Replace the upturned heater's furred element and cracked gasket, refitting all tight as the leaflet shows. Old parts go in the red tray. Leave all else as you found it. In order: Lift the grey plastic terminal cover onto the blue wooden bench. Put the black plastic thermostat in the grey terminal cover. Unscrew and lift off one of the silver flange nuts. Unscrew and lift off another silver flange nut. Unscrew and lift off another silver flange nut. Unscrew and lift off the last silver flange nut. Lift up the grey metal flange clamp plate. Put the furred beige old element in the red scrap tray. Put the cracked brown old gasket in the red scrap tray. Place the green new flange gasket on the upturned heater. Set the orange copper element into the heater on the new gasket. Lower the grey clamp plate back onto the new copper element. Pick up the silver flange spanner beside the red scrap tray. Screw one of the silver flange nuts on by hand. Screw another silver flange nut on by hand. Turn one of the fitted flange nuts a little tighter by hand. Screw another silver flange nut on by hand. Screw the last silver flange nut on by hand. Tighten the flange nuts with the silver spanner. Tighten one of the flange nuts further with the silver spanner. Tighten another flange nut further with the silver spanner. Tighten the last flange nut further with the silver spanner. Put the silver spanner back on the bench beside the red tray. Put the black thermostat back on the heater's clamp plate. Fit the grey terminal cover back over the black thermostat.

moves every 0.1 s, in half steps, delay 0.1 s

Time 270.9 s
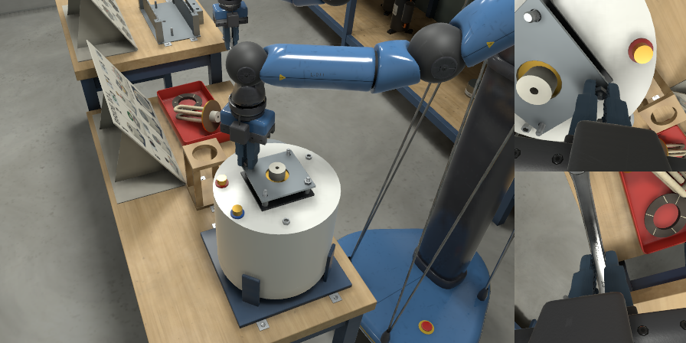C544 R481694587500600500403501475013e549627546 L496673436500600500414500551012e576607433

L502502500500614500500
L502502498500612500500
L502502498500614498500
L502502498500614500500
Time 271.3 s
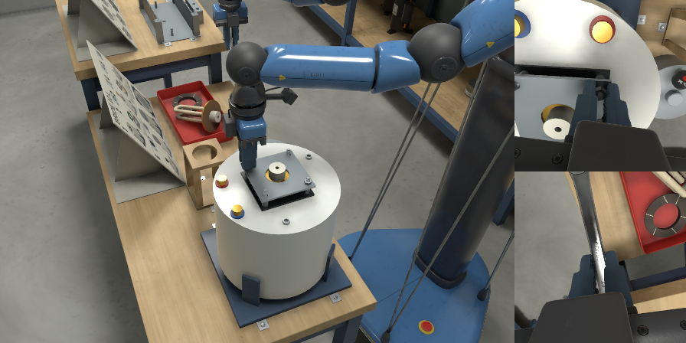C544 R481694587500600500403501475013e549627546 L496674436500600500484500599012e576607433

L502502498500612500500
L502502498500614500500
L502502498500614500500
L502502498500612500500
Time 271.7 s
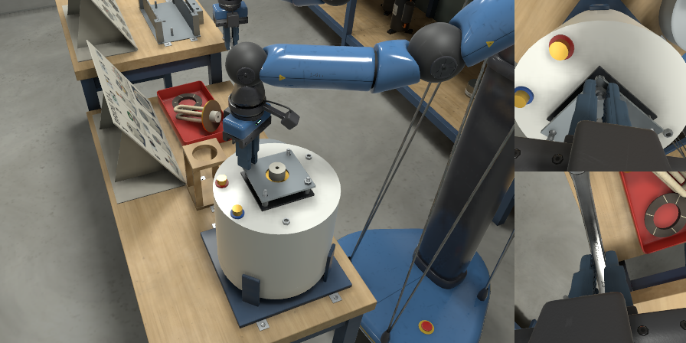C544 R481694587500600500403501475013e549627546 L496674436500600500566500575012e576607433

L502502498500614500500
L502502498500614500500
L502502498500614500500
L502502498500612500500
